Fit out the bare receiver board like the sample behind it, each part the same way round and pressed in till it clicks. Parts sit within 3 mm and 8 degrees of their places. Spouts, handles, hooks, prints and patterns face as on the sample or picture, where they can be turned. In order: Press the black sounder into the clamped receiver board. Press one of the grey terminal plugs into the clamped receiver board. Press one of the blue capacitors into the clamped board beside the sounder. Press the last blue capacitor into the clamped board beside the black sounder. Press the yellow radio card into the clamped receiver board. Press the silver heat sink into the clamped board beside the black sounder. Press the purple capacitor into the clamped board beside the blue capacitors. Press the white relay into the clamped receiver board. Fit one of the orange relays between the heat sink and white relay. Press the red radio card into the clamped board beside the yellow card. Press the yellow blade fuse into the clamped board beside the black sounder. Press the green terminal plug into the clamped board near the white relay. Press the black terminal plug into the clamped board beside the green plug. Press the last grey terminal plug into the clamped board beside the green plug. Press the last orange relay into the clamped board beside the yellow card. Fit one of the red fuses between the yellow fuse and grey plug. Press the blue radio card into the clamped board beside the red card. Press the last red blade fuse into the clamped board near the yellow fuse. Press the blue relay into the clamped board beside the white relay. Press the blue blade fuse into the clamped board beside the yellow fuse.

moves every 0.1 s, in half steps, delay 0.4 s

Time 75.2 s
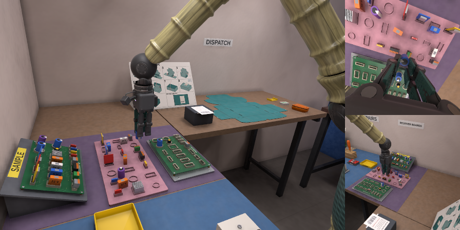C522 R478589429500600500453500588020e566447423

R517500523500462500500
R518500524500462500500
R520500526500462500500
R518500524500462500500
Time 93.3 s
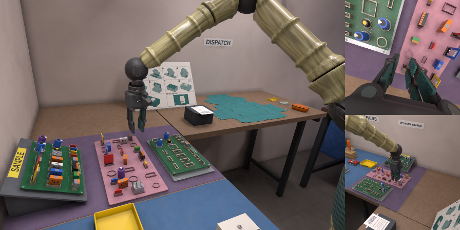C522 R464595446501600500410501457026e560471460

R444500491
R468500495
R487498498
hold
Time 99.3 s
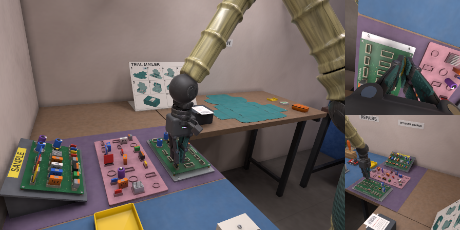C522 R509599402500600500408500460006e574445436

R500516500
R500520500
R500520500
R500522500
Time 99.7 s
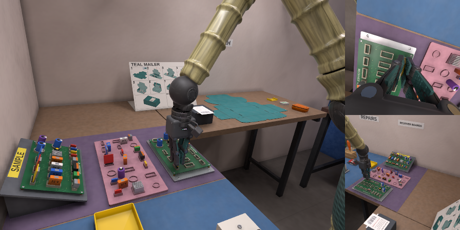C522 R509600402500600500408500460006e573445435

R500528500
R500532500
R500538500
R497502500
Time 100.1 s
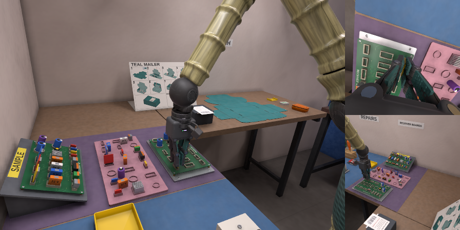C522 R509601402500600500408500460006e572446435

hold
hold
hold
hold
hold
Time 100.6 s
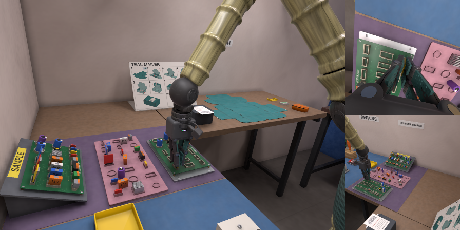C522 R509601402500600500408500460006e573446435

R500500500500500500500
hold
hold
hold
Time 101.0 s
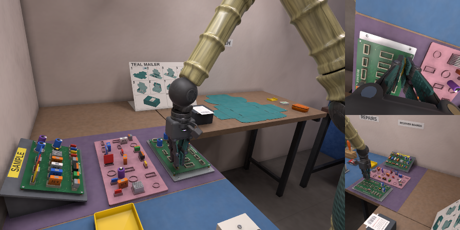C522 R509601402500600500408500460006e573446435

R500500500500500500530
hold
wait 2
R500496500
R501484499
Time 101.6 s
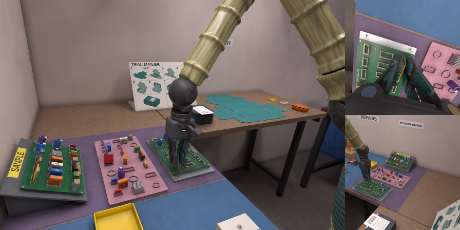C522 R509601402500600500408500460034e573446435

R497470494
R487458484
R471458473
R450476454
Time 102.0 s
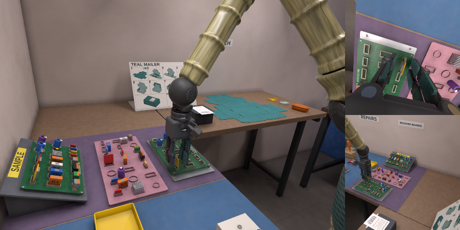C522 R509600402500600500408500460036e574445436

R433496437
R422512426
R422520426
R427526431
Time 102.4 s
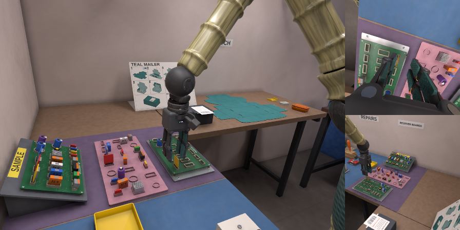C522 R501592395500600500408500460036e574444434

R438530443
R457530459
R473522476
R490510490
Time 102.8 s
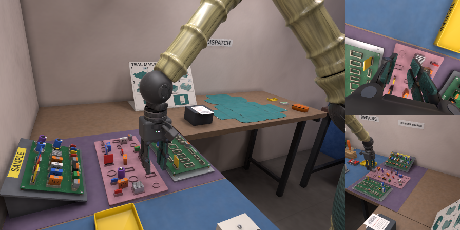C522 R487596381501600501408501460036e560451422

R499502499
hold
hold
R500506500
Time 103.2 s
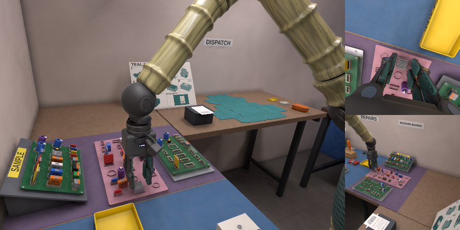C522 R480601375501600500408501460036e553456417

R500514500
R500522500
R500526500
R500522500
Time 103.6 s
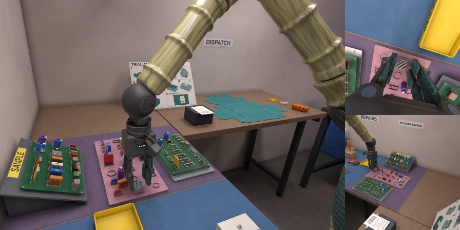C522 R480601375500600500408500460036e553456417

R500514500500502503500
R501508499
R501502499500500500500
hold
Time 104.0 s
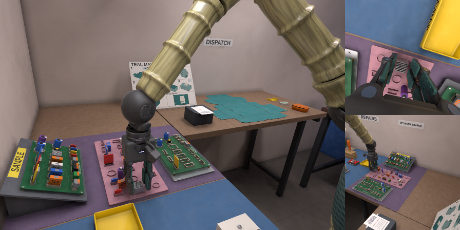C522 R480606375501600500408500460036e550459416

hold
R500500500500500500464
hold
hold
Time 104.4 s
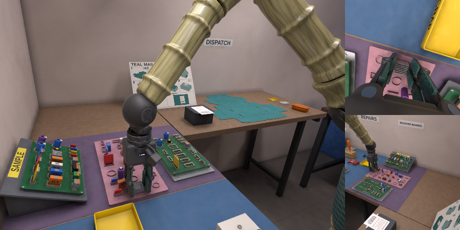C522 R480607375500600500408500461036e550459416

hold
R501498499
R501488499
R500478500
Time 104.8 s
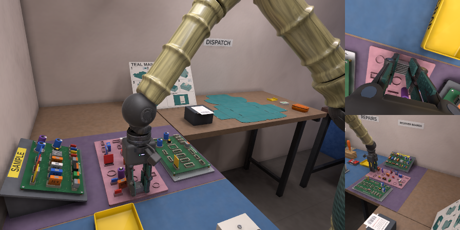C522 R480607375500600500408500461027e550459416

R501470501
R503468503
R510468518
R519470540
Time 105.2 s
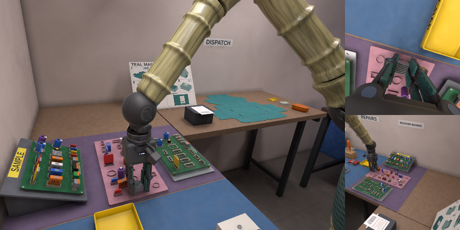C522 R480605375500600500408500461027e551458416

R532470567
R541474588
R544478597
R546482598
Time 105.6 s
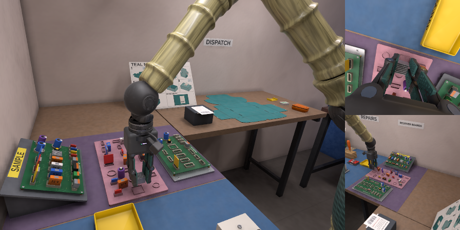C522 R482598379500600500408500461027e556454421

R547488597
R548494598
R547500600
R544506599
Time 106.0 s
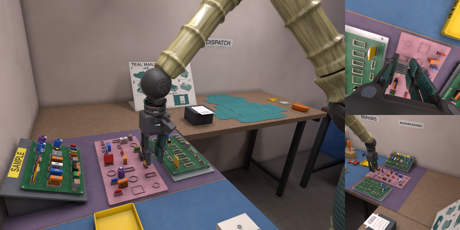C522 R491593399499600499408499461027e568449436

R543514592
R537518581
R528520557
R517524534
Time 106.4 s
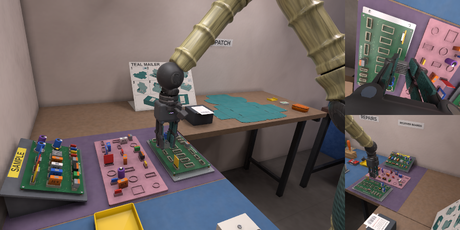C522 R502593421500600499408499461027e580448451

R507526516
R501526504
R500516500
hold
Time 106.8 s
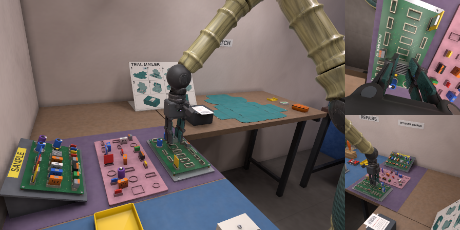C522 R508598434500600499408500461027e585450458

hold
hold
R499500499
hold
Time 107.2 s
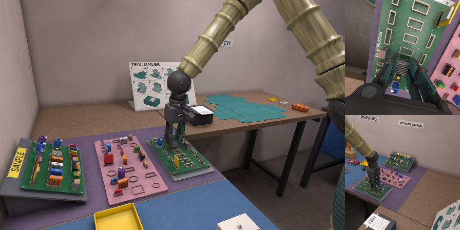C522 R508601435500600500408500461027e583451458

R499500499
hold
hold
hold
